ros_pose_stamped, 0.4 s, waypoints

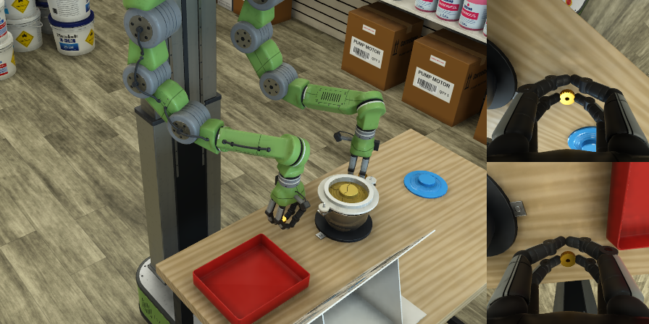R 448 -32 889, -1 0 -100, -12 -99 0, 0, tips 18 -10 143, 18 4 141, -18 18 146, -18 -19 146. L 423 303 887, -1 0 -100, -53 85 0, 0, tips 18 9 142, 18 -3 140, -18 -19 146, -18 18 146. Base. Camera 1319 -943 2049, -60 52 -60, 64 77 2
right_pose: {position: {x: 0.4480, y: -0.0316, z: 0.8889}, orientation: {x: 0.998, y: -0.059, z: -0.004, w: 0.001}}
right_gripper: {position: 0.0000}
right_thumb: {thumb_x: 0.0183, thumb_y: -0.0098, thumb_z: 0.1430}
right_index: {index_x: 0.0184, index_y: 0.0042, index_z: 0.1412}
right_middle: {middle_x: -0.0184, middle_y: 0.0182, middle_z: 0.1464}
right_ring: {ring_x: -0.0184, ring_y: -0.0187, ring_z: 0.1461}
left_pose: {position: {x: 0.4230, y: 0.3035, z: 0.8875}, orientation: {x: 0.278, y: -0.961, z: 0.000, w: 0.007}}
left_gripper: {position: 0.0000}
left_thumb: {thumb_x: 0.0182, thumb_y: 0.0094, thumb_z: 0.1423}
left_index: {index_x: 0.0184, index_y: -0.0033, index_z: 0.1405}
left_middle: {middle_x: -0.0184, middle_y: -0.0189, middle_z: 0.1459}
left_ring: {ring_x: -0.0184, ring_y: 0.0176, ring_z: 0.1461}
base: {forward: 0.0000, left: 0.0000, turn_left: 0.000}

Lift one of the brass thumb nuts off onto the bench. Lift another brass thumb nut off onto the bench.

right_pose: {position: {x: 0.4470, y: -0.0319, z: 0.8561}, orientation: {x: 0.998, y: -0.062, z: -0.002, w: 0.000}}
right_thumb: {thumb_x: 0.0183, thumb_y: -0.0040, thumb_z: 0.1400}
right_index: {index_x: 0.0184, index_y: -0.0037, index_z: 0.1362}
right_middle: {middle_x: -0.0184, middle_y: -0.0049, middle_z: 0.1357}
right_ring: {ring_x: -0.0184, ring_y: 0.0036, ring_z: 0.1364}
left_pose: {position: {x: 0.4183, y: 0.3020, z: 0.8567}, orientation: {x: 0.277, y: -0.961, z: 0.000, w: 0.000}}
left_thumb: {thumb_x: 0.0182, thumb_y: 0.0076, thumb_z: 0.1411}
left_index: {index_x: 0.0184, index_y: -0.0007, index_z: 0.1389}
left_middle: {middle_x: -0.0184, middle_y: 0.0004, middle_z: 0.1385}
left_ring: {ring_x: -0.0184, ring_y: -0.0013, ring_z: 0.1383}
base: {forward: -0.0001, left: 0.0002, turn_left: 0.000}
